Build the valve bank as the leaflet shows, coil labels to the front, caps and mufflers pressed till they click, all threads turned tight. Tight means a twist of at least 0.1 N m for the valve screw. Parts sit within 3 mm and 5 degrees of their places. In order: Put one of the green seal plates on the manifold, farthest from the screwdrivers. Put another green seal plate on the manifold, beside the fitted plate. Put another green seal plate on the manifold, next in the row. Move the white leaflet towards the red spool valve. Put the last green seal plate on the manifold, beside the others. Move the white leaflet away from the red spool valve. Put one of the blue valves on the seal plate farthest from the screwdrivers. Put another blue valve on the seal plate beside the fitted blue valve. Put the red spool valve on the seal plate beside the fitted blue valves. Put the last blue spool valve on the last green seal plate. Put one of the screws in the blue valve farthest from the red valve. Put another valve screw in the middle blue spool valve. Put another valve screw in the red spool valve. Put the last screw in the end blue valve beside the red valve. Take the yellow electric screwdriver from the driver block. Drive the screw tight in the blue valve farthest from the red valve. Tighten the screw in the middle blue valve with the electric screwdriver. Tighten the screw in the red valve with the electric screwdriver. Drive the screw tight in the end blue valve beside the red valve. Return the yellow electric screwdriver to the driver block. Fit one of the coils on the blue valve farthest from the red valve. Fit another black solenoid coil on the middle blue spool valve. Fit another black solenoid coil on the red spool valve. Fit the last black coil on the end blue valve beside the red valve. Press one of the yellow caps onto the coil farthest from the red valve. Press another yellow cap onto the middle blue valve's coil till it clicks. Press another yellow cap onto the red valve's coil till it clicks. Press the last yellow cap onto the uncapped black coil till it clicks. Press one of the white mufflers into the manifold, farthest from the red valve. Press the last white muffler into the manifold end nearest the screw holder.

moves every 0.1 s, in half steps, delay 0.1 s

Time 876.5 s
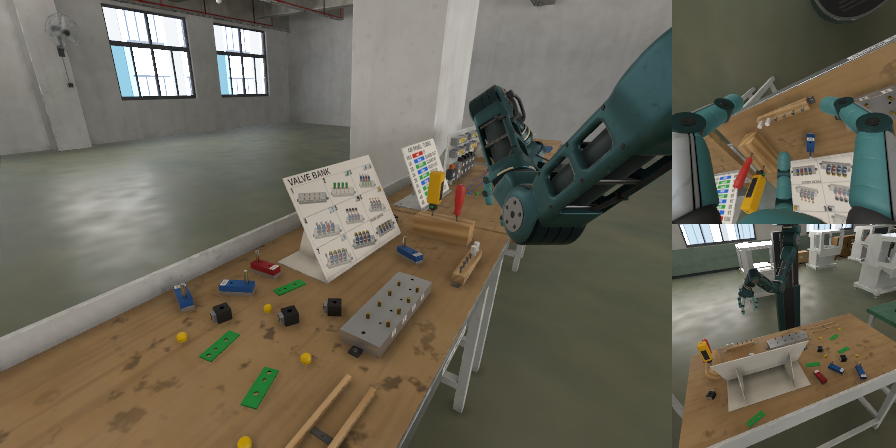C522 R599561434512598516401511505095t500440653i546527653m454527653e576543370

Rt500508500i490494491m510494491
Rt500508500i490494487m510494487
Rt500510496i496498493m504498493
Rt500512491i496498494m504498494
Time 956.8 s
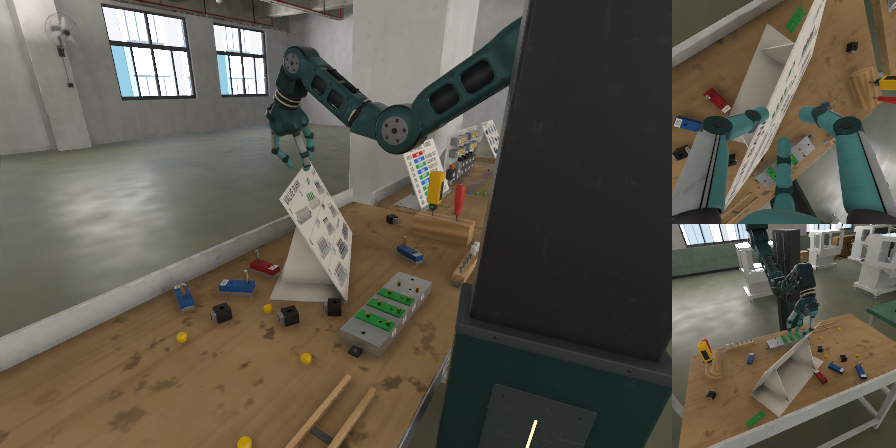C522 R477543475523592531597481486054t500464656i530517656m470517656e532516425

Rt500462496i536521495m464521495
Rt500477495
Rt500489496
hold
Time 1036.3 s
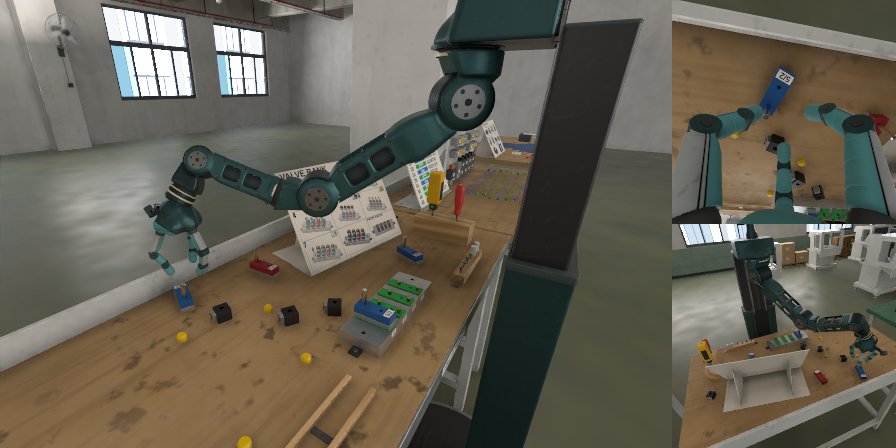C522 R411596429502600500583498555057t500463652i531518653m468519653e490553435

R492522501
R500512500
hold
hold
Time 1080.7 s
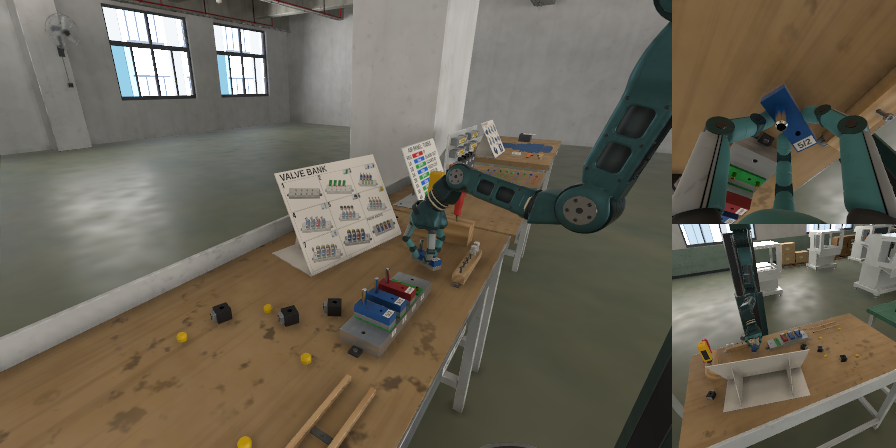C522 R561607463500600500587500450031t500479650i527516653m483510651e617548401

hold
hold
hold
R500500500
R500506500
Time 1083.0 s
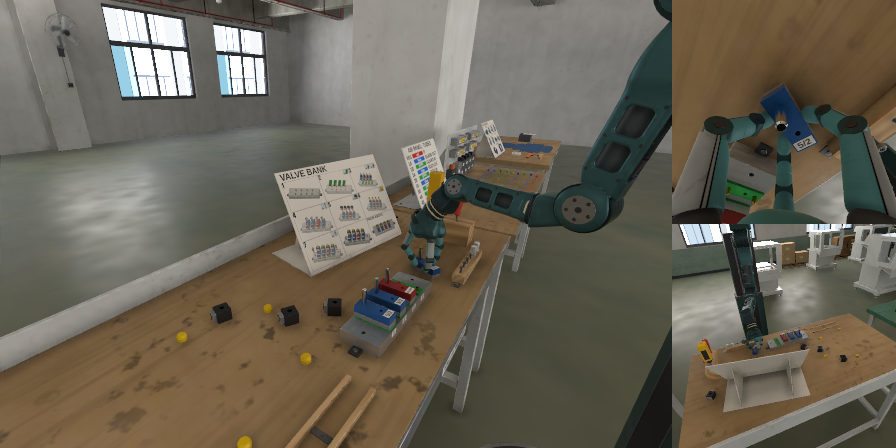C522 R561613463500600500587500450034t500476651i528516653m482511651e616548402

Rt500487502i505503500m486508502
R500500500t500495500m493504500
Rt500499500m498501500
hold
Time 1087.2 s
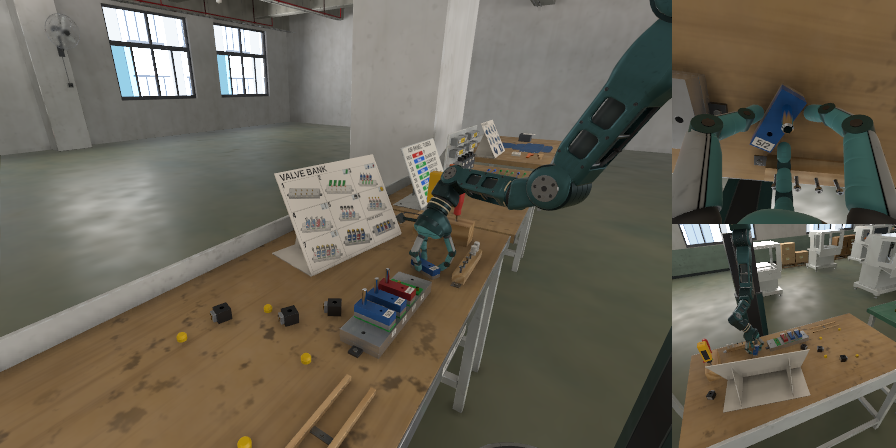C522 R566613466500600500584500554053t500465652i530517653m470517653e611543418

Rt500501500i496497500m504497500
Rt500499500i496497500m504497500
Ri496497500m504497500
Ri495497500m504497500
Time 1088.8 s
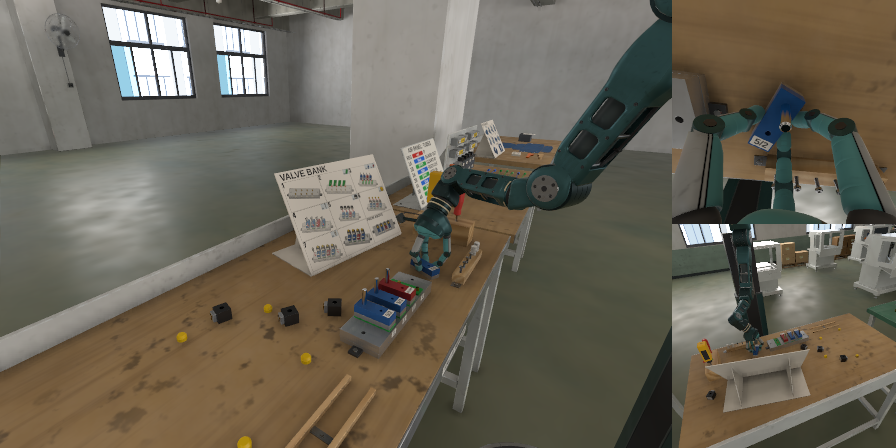C522 R566613465500600500584500554028t500466653i515509651m487508652e611543418

Ri494496497
Rt500512496m508494495
Ri496497497m508494495
Ri496496498m507494496
R498488499i497496498m507494496
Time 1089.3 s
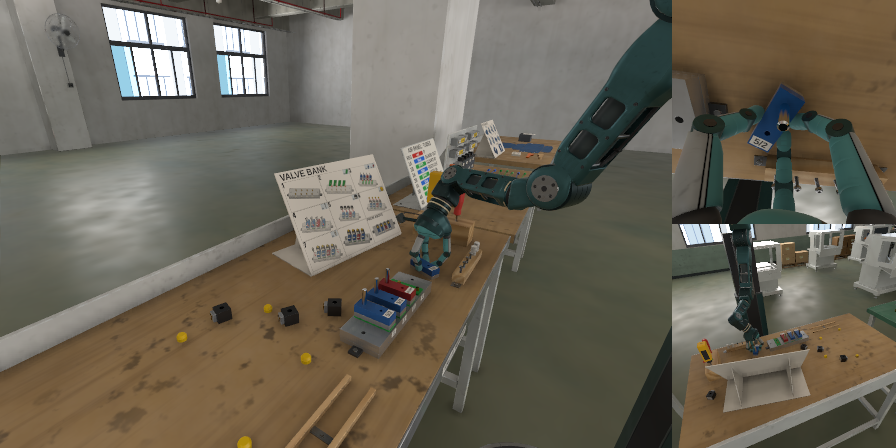C522 R566613466500600500584500554025t500466653i513508650m488507651e611543418

R498466496i497496498m506493496
R489444482500494500500i497496498m506493496
R471426460499486502500i497495498m506493496
R455428435499476502500i497495498m506492496
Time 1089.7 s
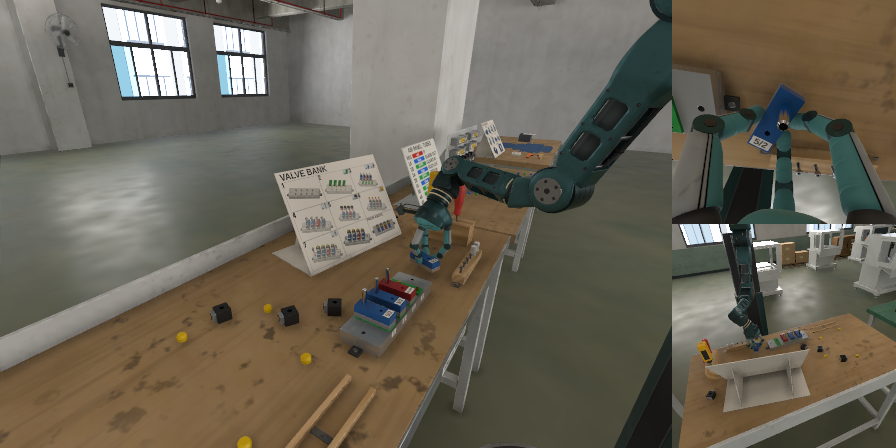C522 R564605463500600500583500556026t500466653i513508650m488507651e611544416

R447446418499470502500i497495498m506492496
R439468408499466502500i497495498m505492496
R434486404497464503500i498495498m505492496
R445504419496468502500i498494498m505492496
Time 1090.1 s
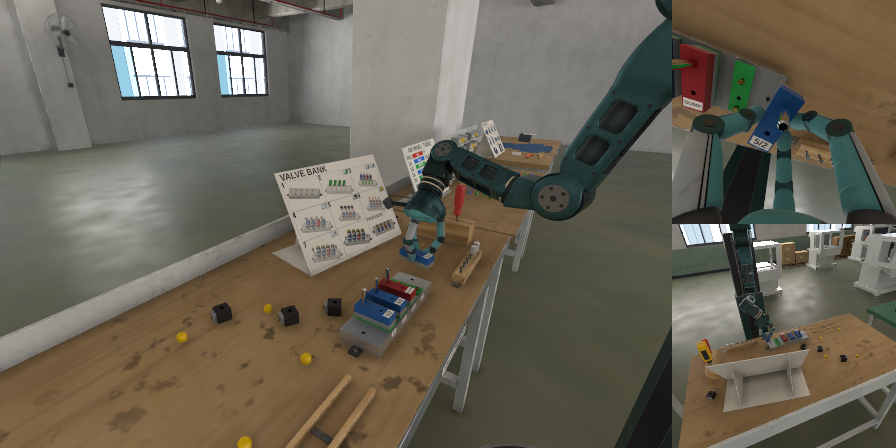C522 R552595445498600500568501574026t500466653i513508650m488507651e609545410

R463522445496478502500i498494498m505492496
R479528472499488502500i498494498m504491496
R493524489i499494498m504491496
R498514499i499494498m504491496
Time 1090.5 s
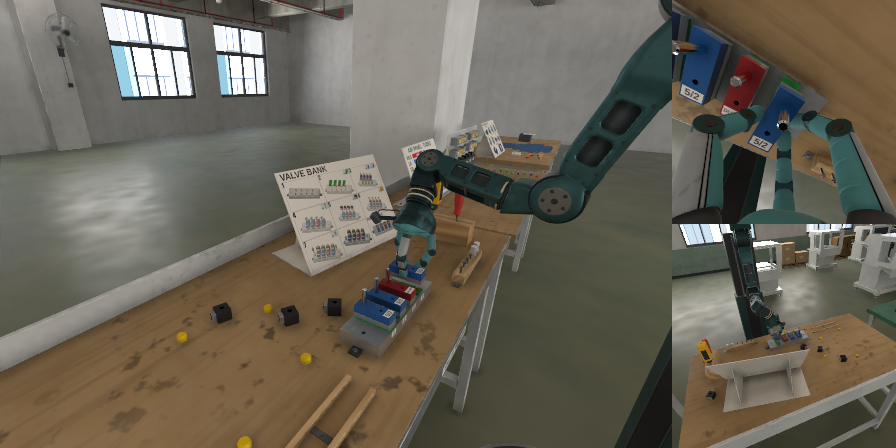C522 R544599434498600498556503583026t500466653i513508650m488507651e605545407

R502506501i499494499m504491497
Ri499494499m504491497
Ri499494499m504491497
Ri499493498m504491496
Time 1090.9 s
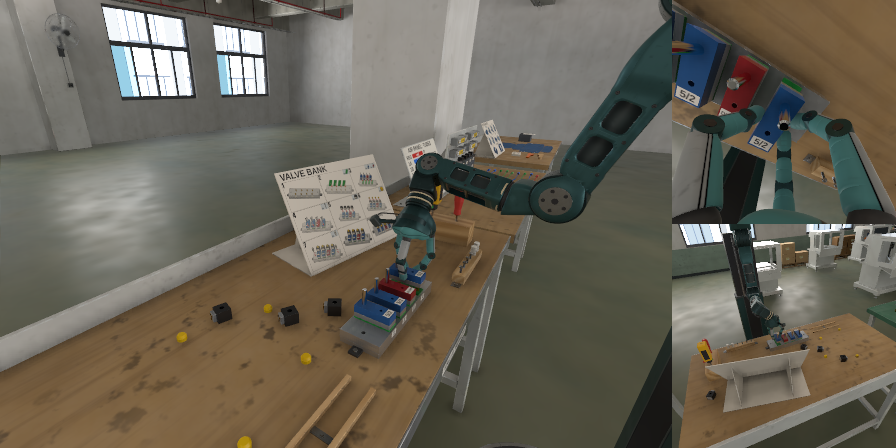C522 R545600435498600498556503582026t500466653i513508650m488507652e606545407

Ri499493498m504491496
Ri499493498m504491496
Ri500493498m503492497
Rt500513496i500493498m503492497
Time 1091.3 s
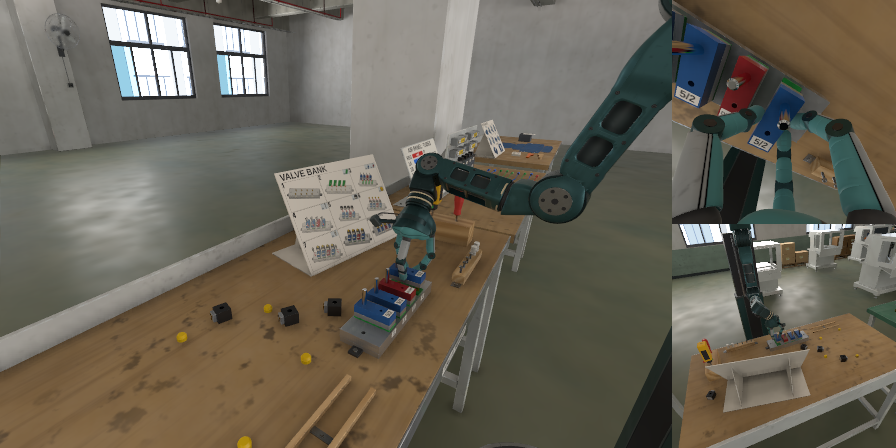C522 R545600435498600498556503582026t500466653i513508650m488507652e606545407

Ri500493498m503492497
Ri500493499m504492497
R500500500499500502500i500493499m504492497
R499502502500500503500i500493499m504492497
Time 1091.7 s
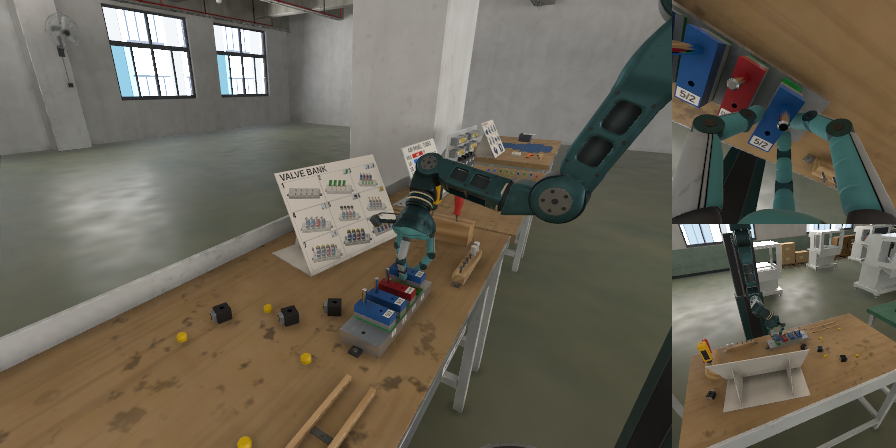C522 R545600435498600498556503582026t500466653i514508650m488507652e606545407

R497504503i500493498m504492496
R499506502i500493498m504492496
R500508500i500493498m504492496
R500510500i500493499m503492497
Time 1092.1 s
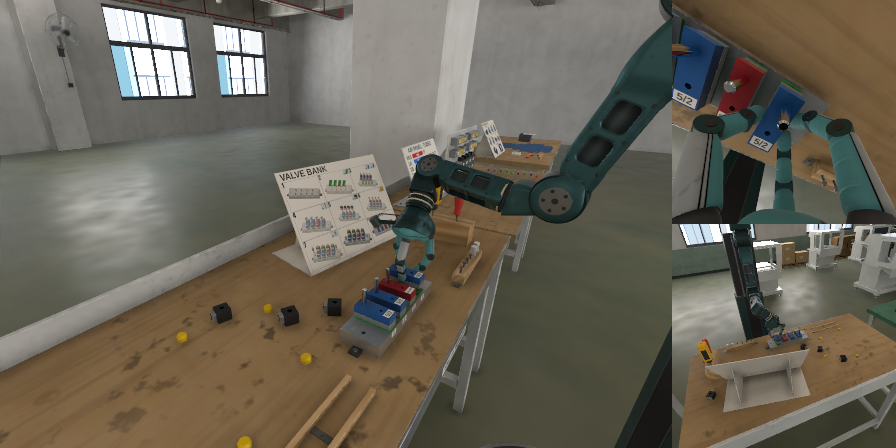C522 R544602435496600498556503582026t500466653i513508650m488507651e606545407

R500510500i500493499m503492497
R500510500i500493499m503492497
R500510500i500493498m504492497
R500510497i500493498m504492497
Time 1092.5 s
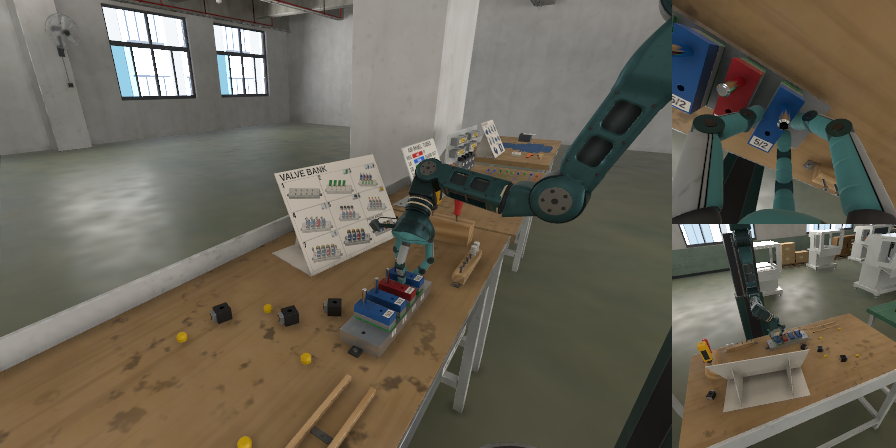C522 R544604435497600498556503582026t500466653i514508650m488507651e606545407

R498506499i500493498m504492497
Ri500493499m504492497
Ri500493499m504492497
Ri500493499m504492497
Ri500493499m504492497
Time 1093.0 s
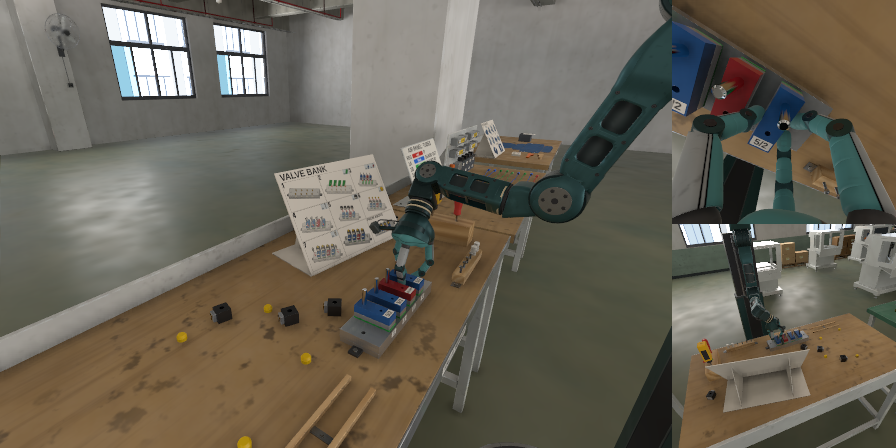C522 R544605435497600498556503583026t500466653i514508650m488507651e606545407

Ri500493499m504492497
Ri500493499m504492497
R498502499t500507498i500496499m502496498
Rt500500499i500500499m501500500
Rt500499500i501501500m499500500
Rt500499500i502501500m498501500
Rt500498500i502501500m498501500
Rt500498500i503502500m497502500
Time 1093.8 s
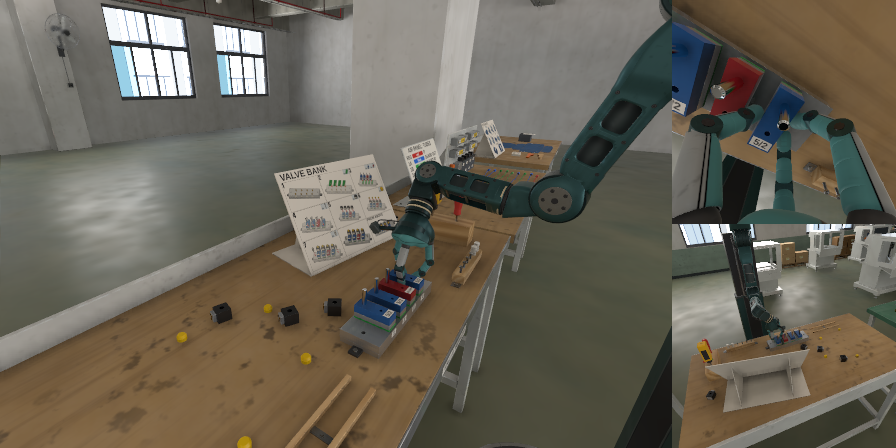C522 R544605435496600498556504582029t500464653i515508650m487508652e605545407

Rt500497500i504502500m497502500
Rt500499500m497502500
R500500497t500501500
R498500493
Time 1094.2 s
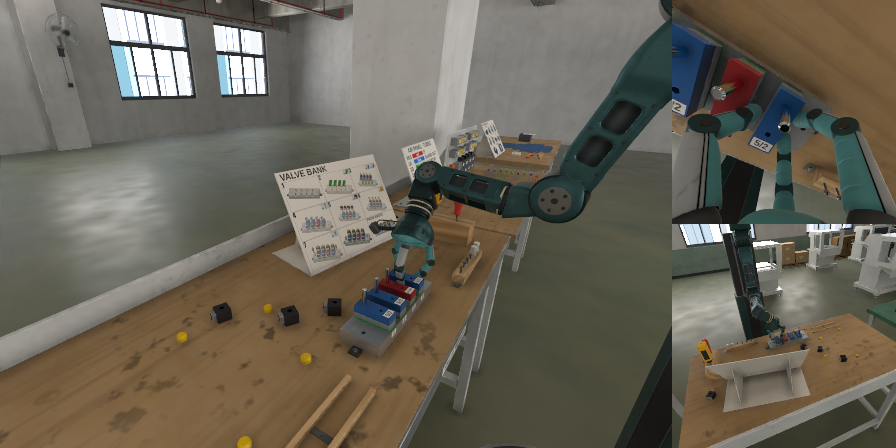C522 R544605435496600498556504582036t500462653i518511650m483510652e605545407

R497488492t500501500i499500500
R497468495
R497464497
R500480500t500501500
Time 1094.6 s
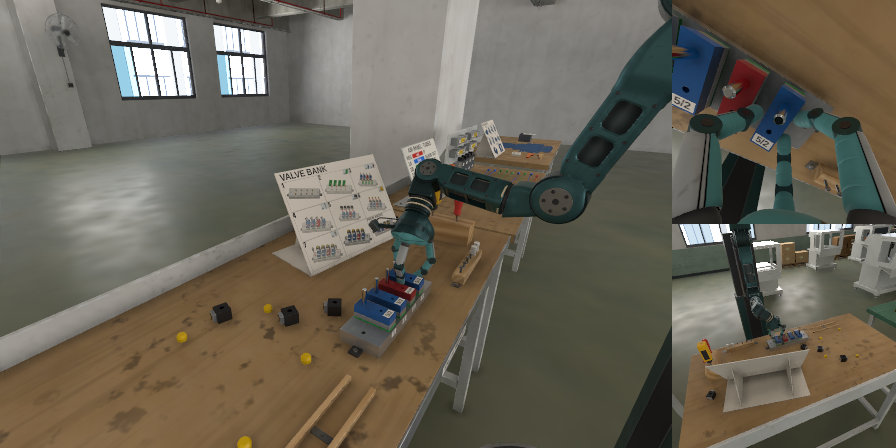C522 R544602434496600498556504583036t500463652i519511650m482510652e606545406

Rt500502500m501499500
Rt500504500i507504501m496503500
Rt500504500i508504502m491505501
R500500500t500503500i507504502
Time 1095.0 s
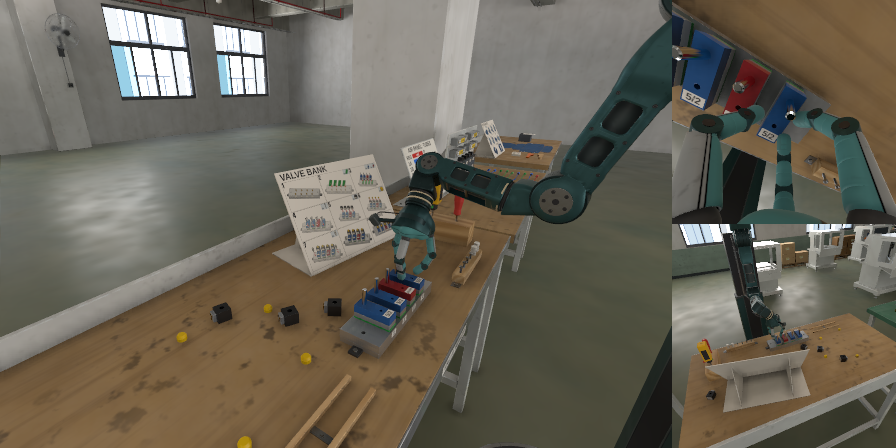C522 R544600434496600498556504583035t500465652i519511650m482511652e606545406

R502498501t500502500i499500501m502499500
R509486505500504500500t500507500i493496501
R524472512500508500500t500512500i491495500m509495500
R552468529500514500500t500511500i496497500m504498500
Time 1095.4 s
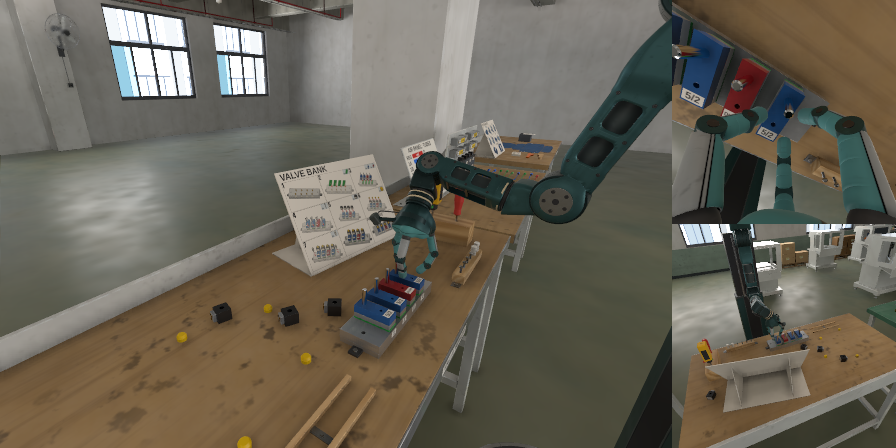C522 R544599434496600498557504582038t500470652i523513653m478513652e606545406

R579472543500522497500t500505500i496498500m504498500
R589482550500526497500t500501499i497498499m502499499
R592490552500528497500t500504498i492496497m507496497
R592498552501530496500t500501499i498499499m501499499
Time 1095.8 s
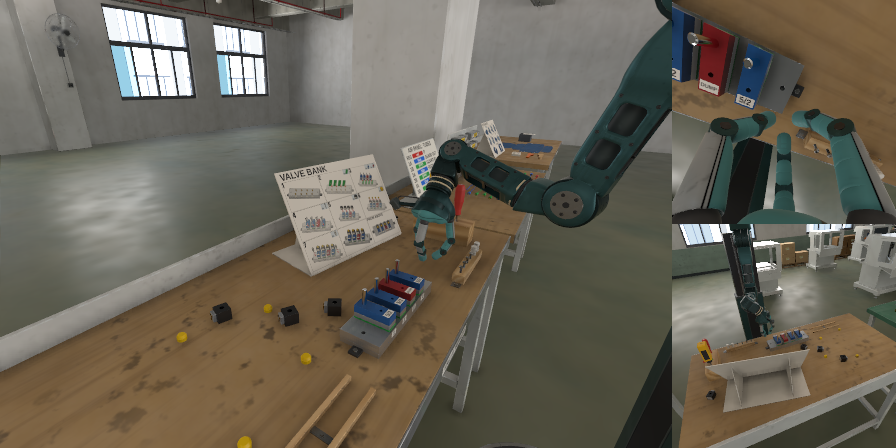C522 R559593443497600498569503573022t500480652i517510653m483510652e613547405

R591504551501532496500t500504499i496497498m504498498
R591512551501532496500t500506498i493496497m507496497
R588520548501532496500t500508497i491495495m509495496
R567530536503524497500t500497502i505503503m496503503
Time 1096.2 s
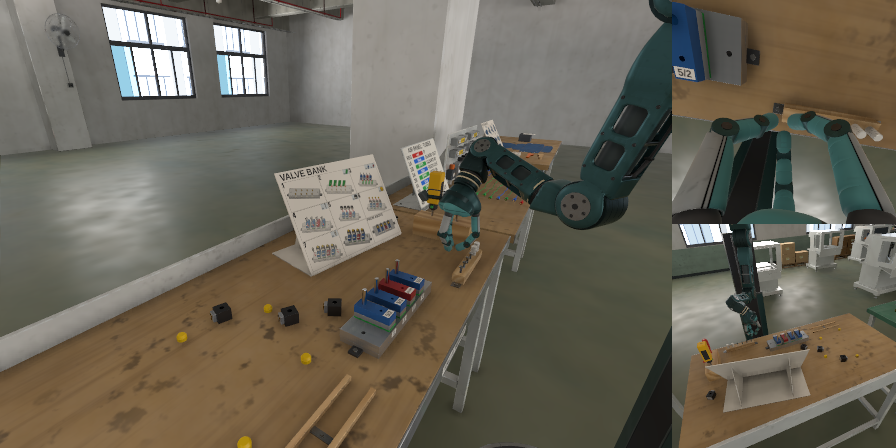C522 R579593454498600499584502555011t500485650i511506650m489507650e620548404

R539534522503514497500
R515528510
R503518503501502498500
R500510500
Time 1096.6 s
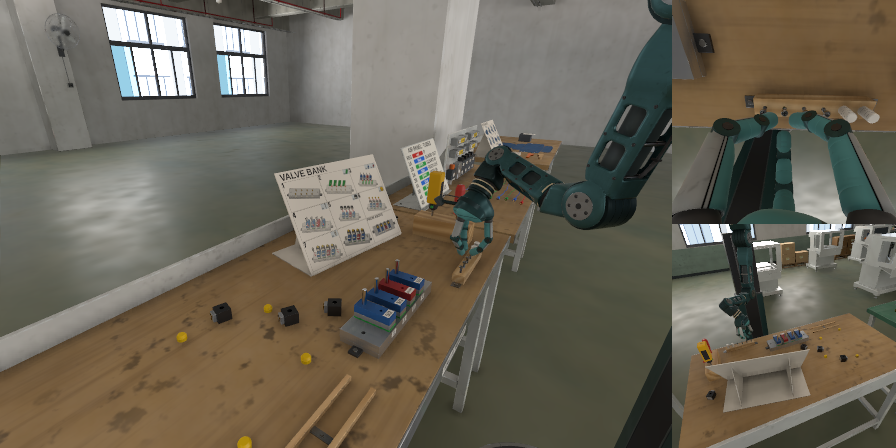C522 R589600459499600500590501544018t500482652i515508652m485508652e622548404

R500504500
hold
hold
hold
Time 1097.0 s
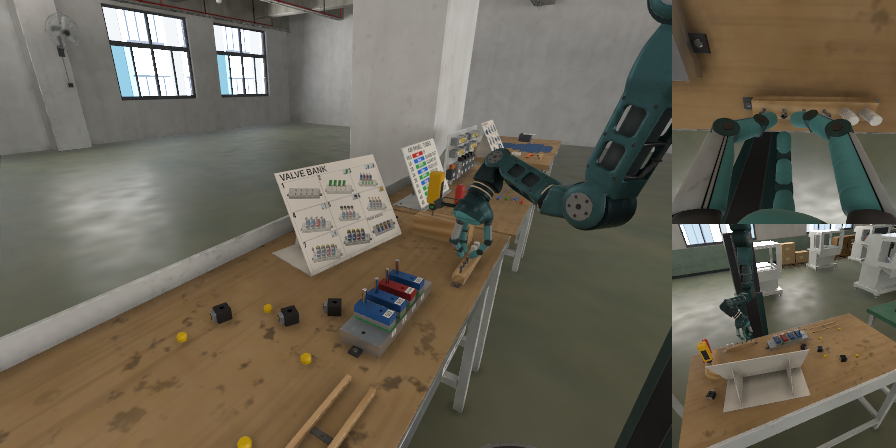C522 R589601459500600500590500544019t500482652i515509653m485509652e622548403

R500508500
R502518501
R503526500498500499500
R502526501
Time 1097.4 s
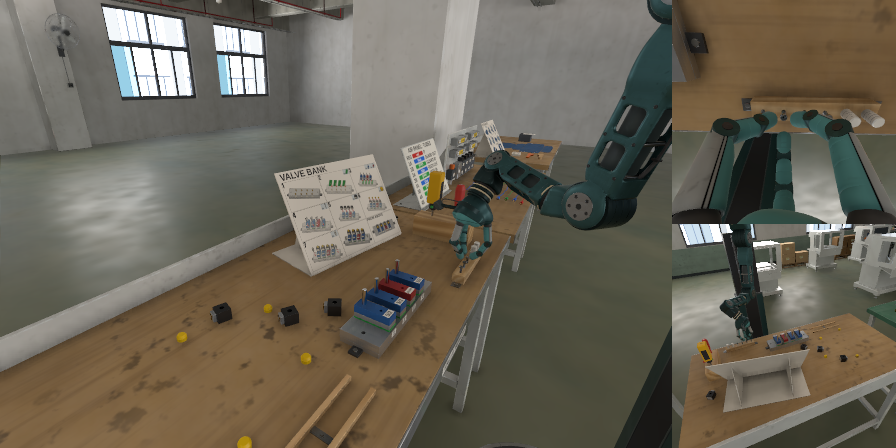C522 R589603459500600500590500544019t500482652i515509653m485509652e622548403

R502520501
R500514500
hold
hold
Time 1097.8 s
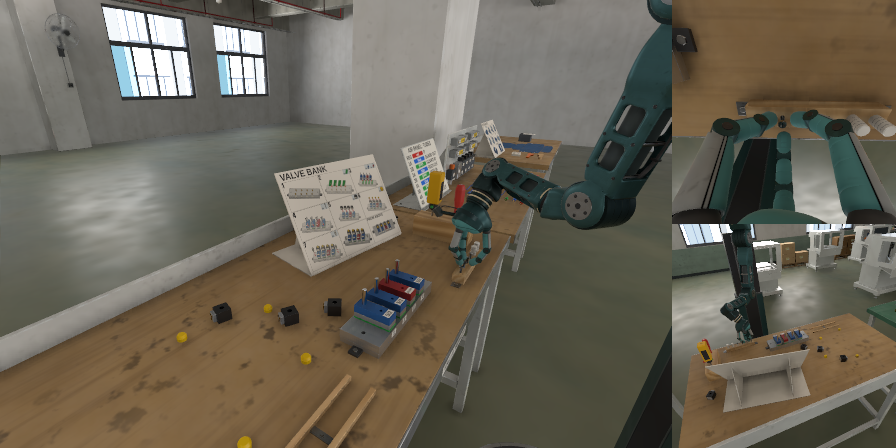C522 R589607459500600499590500544019t500482652i515509653m485509652e622548404

R500500500
hold
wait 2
Rt500505500i495497500m504498500
hold
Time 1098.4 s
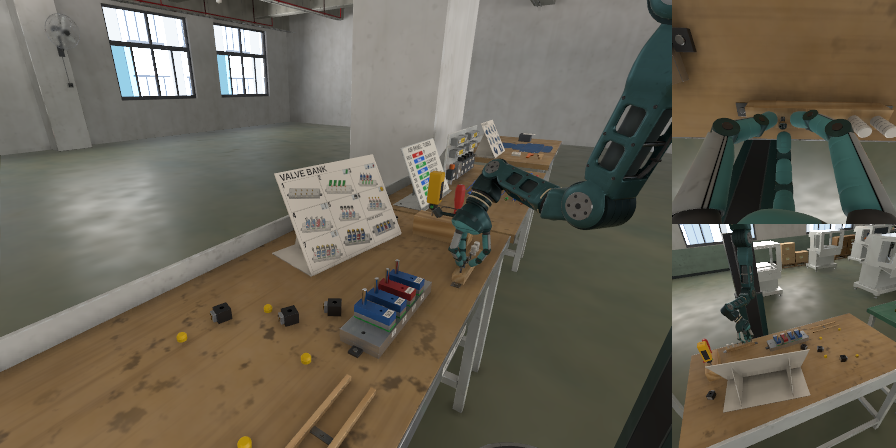C522 R589608459500600500590500544019t500482652i515509653m485509652e622548404

Rt500505500i495497500m504497500
Rt500505500i495497500m505497500
Rt500505500i495497500
Rt500501499i497498498m502499499
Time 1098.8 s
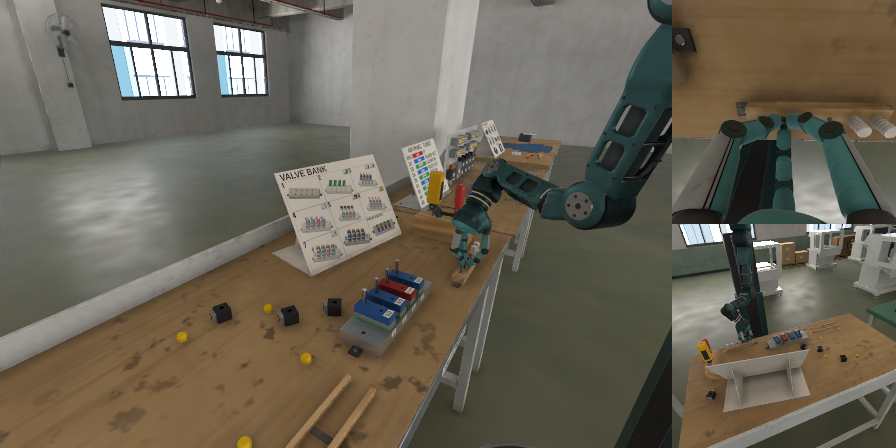C522 R589608459500600500590500544008t500488653i510506654m489506653e622548404

Rt500504497i493496495m506496496
Rt500507495i490494493m511494493
Rt500509495i489494493m511493493
Rt500508496
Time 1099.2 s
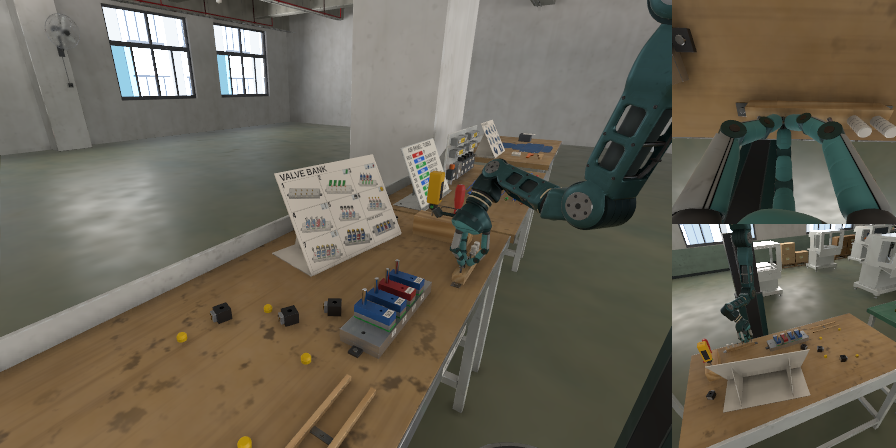C522 R589608459500600500590500544006t500488652i509505652m490506652e622548404

Rm510494494
hold
hold
R500476500
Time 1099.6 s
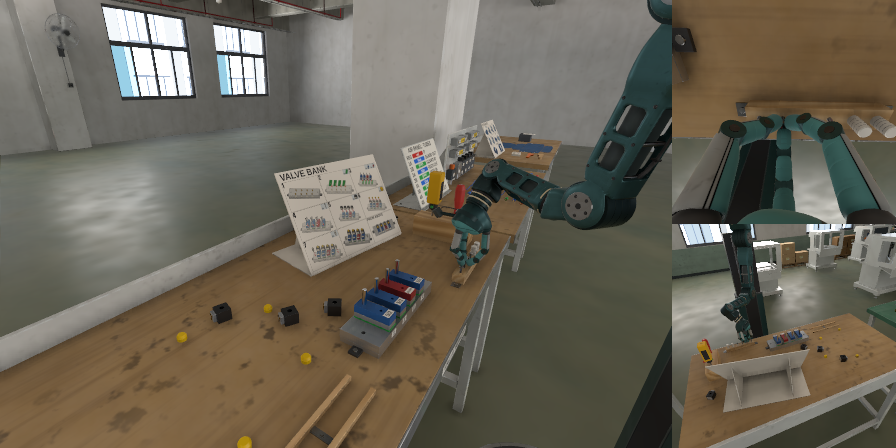C522 R589608459500600500590500544005t500489652i509505652m490506652e622548404

R497452497
R480430483500494500500
R460420463500486500500
R439430442500478500500
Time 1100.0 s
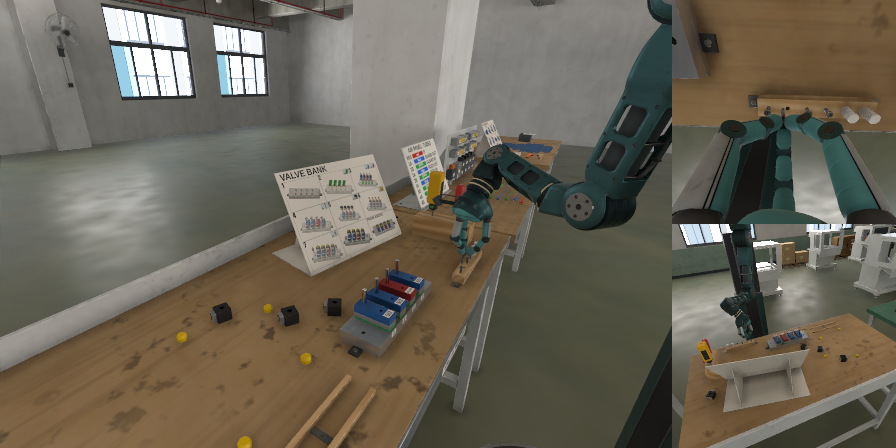C522 R586596457500600500588500547005t500488652i509505652m490506652e622548403

R422452428500474500500
R413470420500470500500
R413478420497470500500t500498502i501501502m498501502
R445488450497482500500t500501502i499499502m500500502
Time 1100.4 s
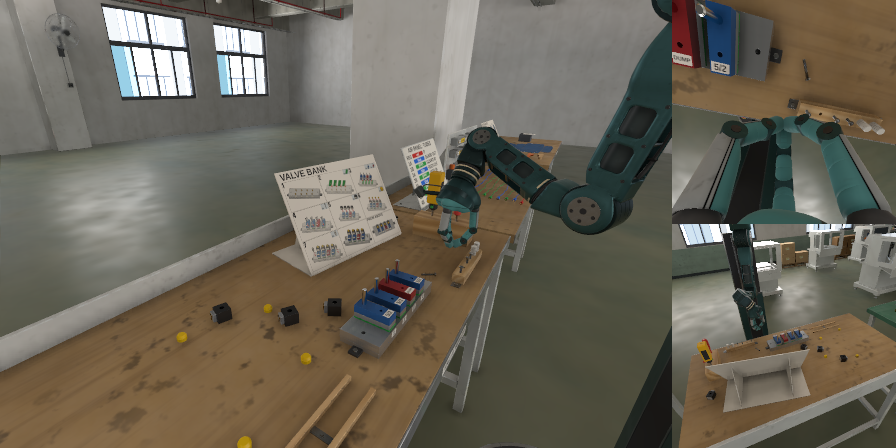C522 R570586442501600501577499563000t500492651i506503651m493504650e619548400

R480496483m501499502
Rt500505500i497498500m503498500
Rt500502499m502499499
R500500500500500500500t500505498i493496497m505497497
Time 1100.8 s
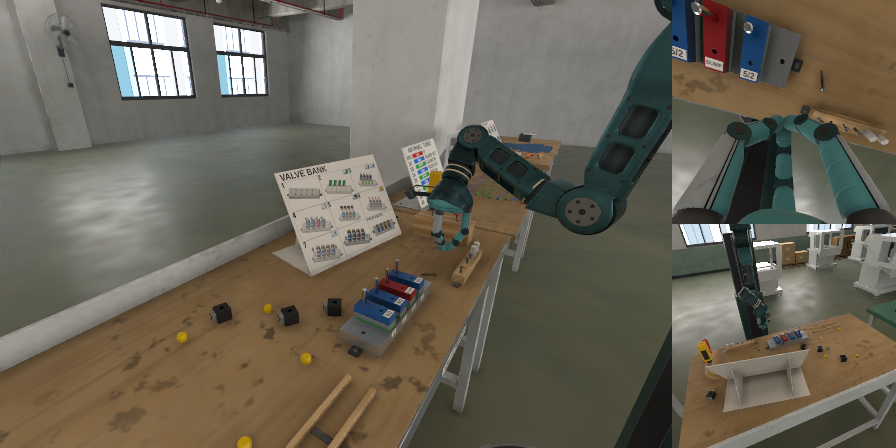C522 R565585437501600500574499567000t500492653i507504654m492504653e617548400

Ri493496496m506497497
hold
hold
hold
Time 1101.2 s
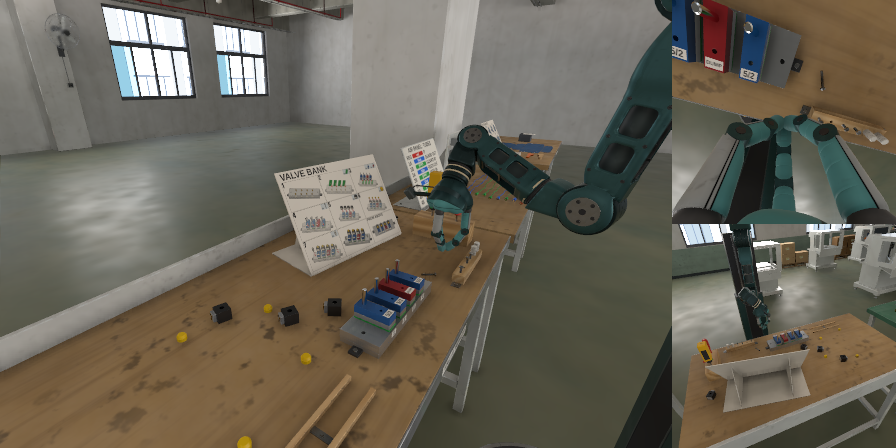C522 R565585437501600500574499567000t500492653i506504653m493504653e617548400

Rt500504498i495497497m504497498
Rt500491503i506503502m493504503
Rt500468507i527516507m472516507
Rt500444505i551529504m448530504
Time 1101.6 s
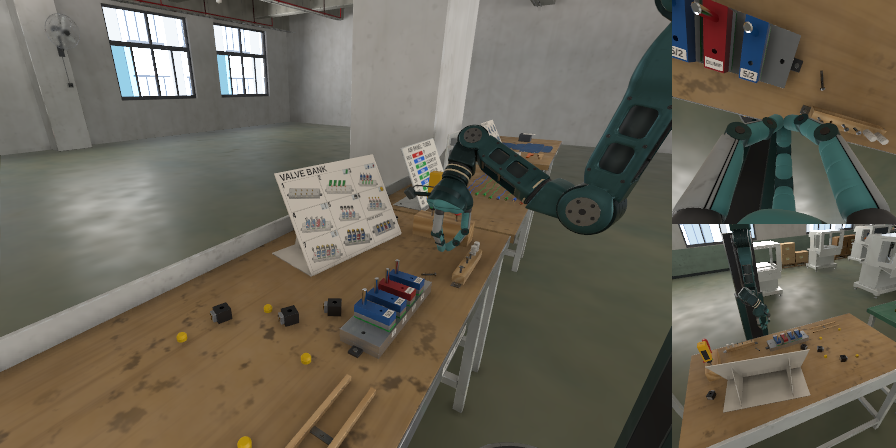C522 R565585437501600500574499567007t500487655i509505654m490506654e617548400

Rt500445499i556532498m447531498
Rt500462495m462522494
Rt500478494i523513493m479512493
Rt500487496
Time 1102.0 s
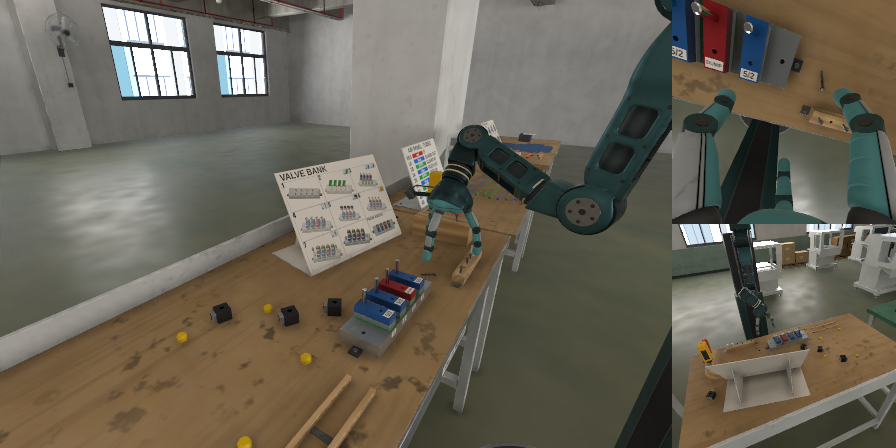C522 R565585437501600500574499567135t500425656i566538656m434538656e617548400

Rt500491497
hold
Rt500501500i500500499m501500500
R502488501503498505500t500513500i494497500m506497500
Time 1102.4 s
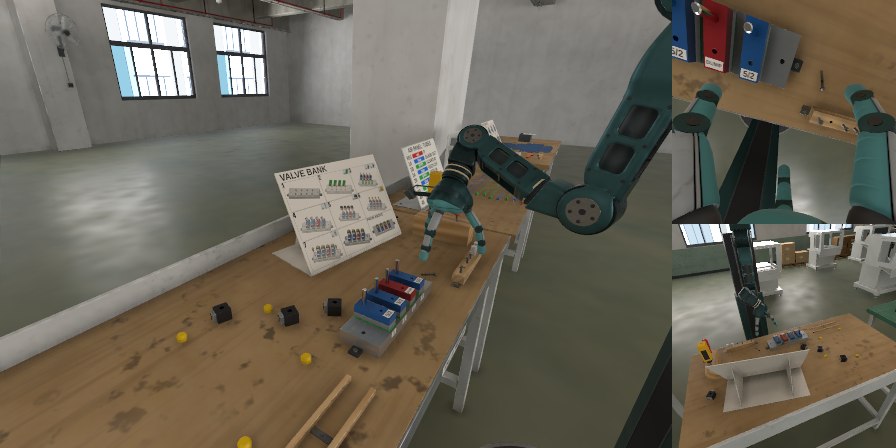C522 R565585437501600500574499567148t500414653i573542653m427542652e617548400

R503472503507496514500i490494500m510494500
R506470505518482526500t500510499i490494500m510494500
R508478509534460537500t500506499i491495499m509495499
R508488512545446536500t500505500i491495500m509495500
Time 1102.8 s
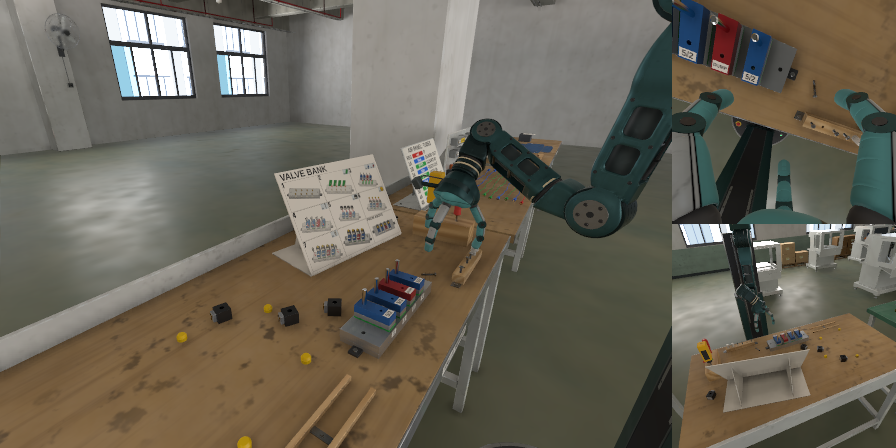C522 R565580439486599509567502574126t500429653i562536653m439536653e619549398

R508494512553442527500t500505500i490494500m510494500
R505500512558442512500t500506500i490494500m511494500
R502502510560440501500t500507500i490494500m510494500
R501502508559438490500t500508500i490494500m510494500
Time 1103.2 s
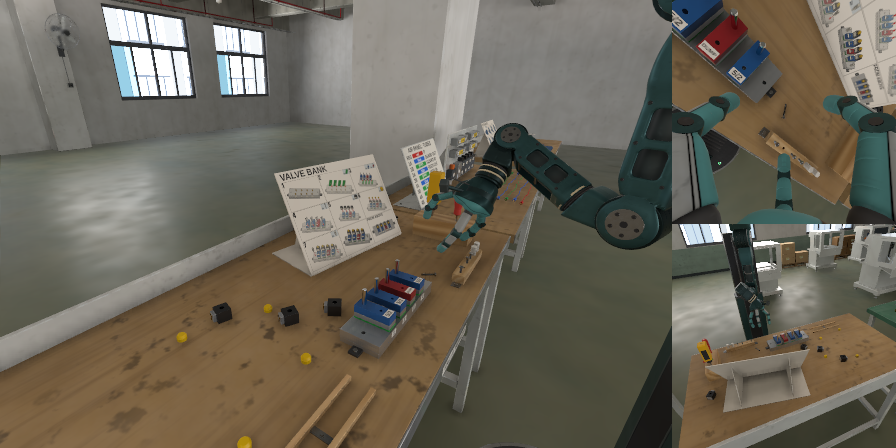C522 R566579442461585535530476592102t500436653i550529653m451528653e627549388

R501504508557438483500t500508500i490494500m510494499
R501504508554438477500t500509500i490494495m510494494
R503502508552438473500t500509500i490494490m510494489
R503502508549438468500t500509500i489494486m511494486
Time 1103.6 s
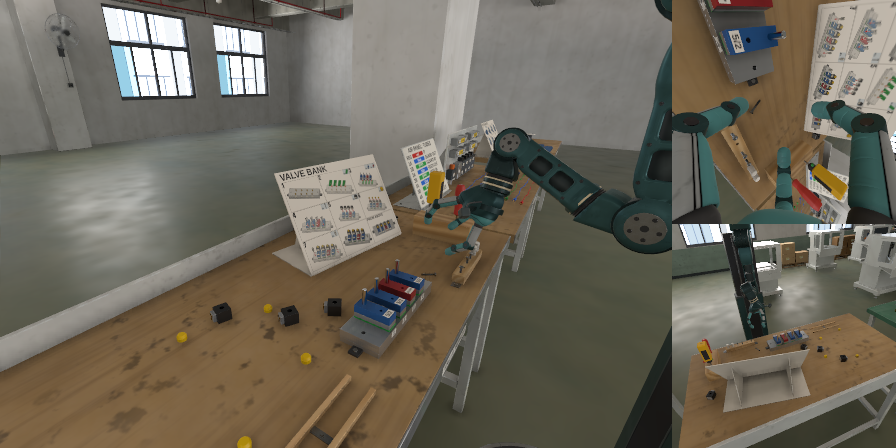C522 R566579444452574547483439578075t500447653i537521650m464521649e630549383

R501504508547436464500t500511495i490494489m510494490
R501504508541436461500t500512491i490494494m510494495
R501504508538438456500t500511487i491495497m509495498
R501504508535438453500t500512489i494497499m505497499
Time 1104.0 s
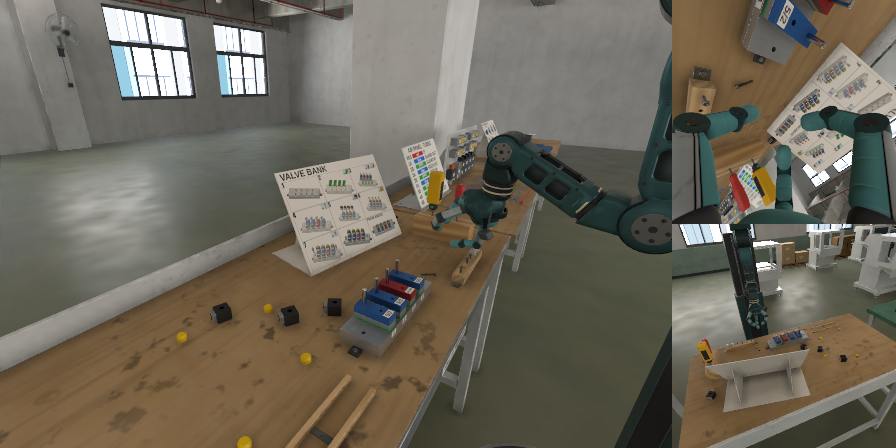C522 R567580446448572547437431535046t500461646i524514637m477513637e632549384

R501504508529438451500t500510493i495497500m505497500
R501504511523438449500t500508497i496497500m504498500
R500506513518438445500t500505499
R498508514510438442500t500504500
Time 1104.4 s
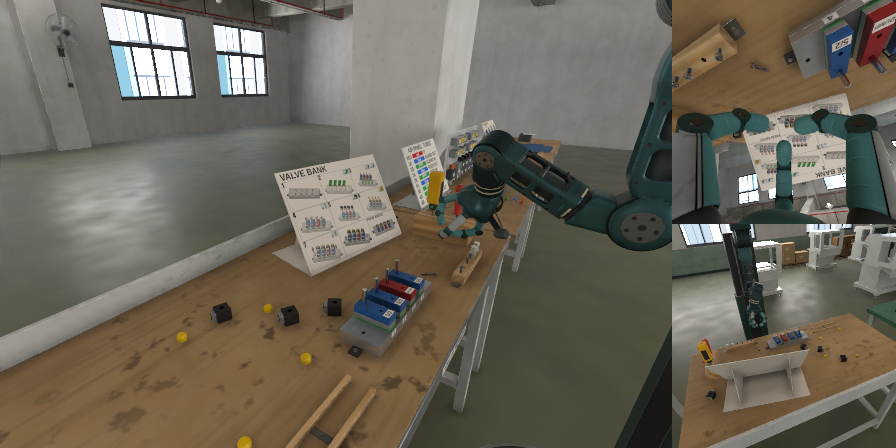C522 R567581448456581539410458487028t500474637i518510637m483510637e628549387

R498510514499440439500t500506500
R499512517487442441500t500502499i498499499m501499499
R499516520477442444500t500501500i499500500m501500500
R500520521474436454500t500501500
